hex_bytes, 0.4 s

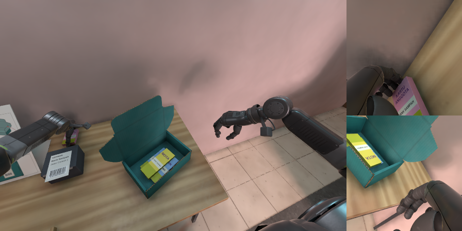R 212 476 391, -8 100 3, -90 -8 44, 24, tips 15 27 124, 24 67 126, 6 66 125, -10 40 66, -21 39 59. L -520 587 474, -33 94 -9, 25 0 -97, 85, tips 15 4 125, 21 -96 125, 4 -97 125, -13 -91 121, -28 -91 109. Base. Camera 612, 0 68 73, 100 0 0

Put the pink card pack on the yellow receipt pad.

800800800800800800BFA8008008008008008008008008008008008008008008006D28DB43C800800800439800800800800800800800800800800800800800800800800800800
